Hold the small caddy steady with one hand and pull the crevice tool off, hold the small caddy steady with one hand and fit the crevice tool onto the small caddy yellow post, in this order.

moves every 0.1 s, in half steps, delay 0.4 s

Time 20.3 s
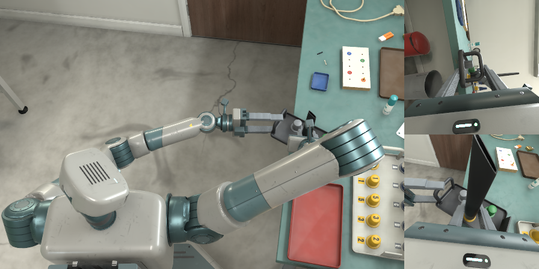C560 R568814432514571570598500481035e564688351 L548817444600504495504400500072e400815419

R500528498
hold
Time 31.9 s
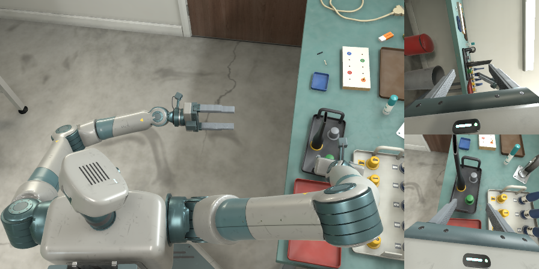C560 R584802397516582555596500473090e553680313 L506808447600504494504400500104e356809431

hold
hold
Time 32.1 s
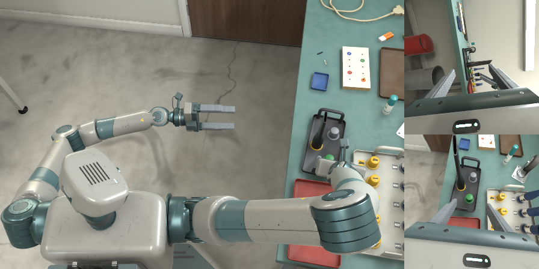C560 R584800396515582555596500473090e551679310 L506808447600504494504400500104e356809431

hold
hold
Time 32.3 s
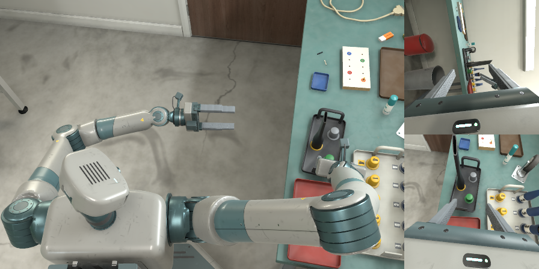C560 R584800396515582555596500473090e551679309 L506808447600504494504400500104e356809431

hold
R498498498
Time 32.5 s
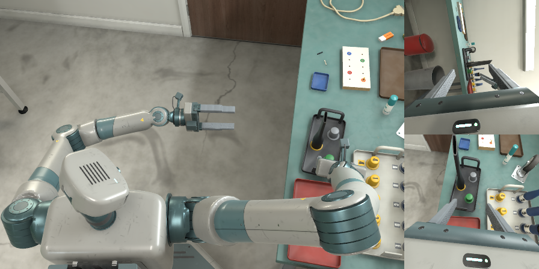C560 R584800396515582555596500473090e551679309 L506808447600504494504400500104e356809431

hold
hold
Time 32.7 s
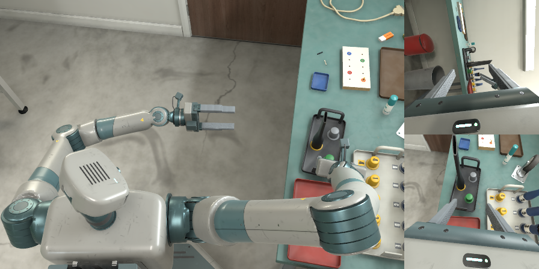C560 R584800396515582555596500473090e551679309 L506808447600504494504400500104e356809431

R498498498
hold
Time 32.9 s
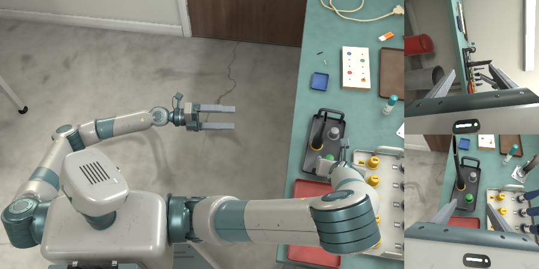C560 R584800396515582555596500473090e551679309 L506808447600504494504400500104e356809431

hold
hold
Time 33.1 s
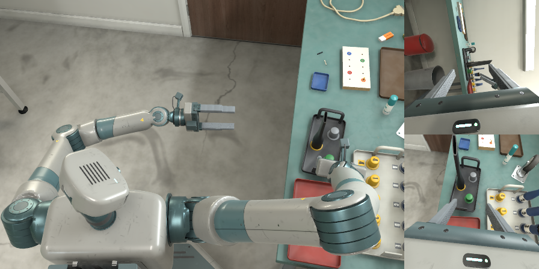C560 R584800396515582555596500473090e551679309 L506808447600504494504400500104e356809431

done
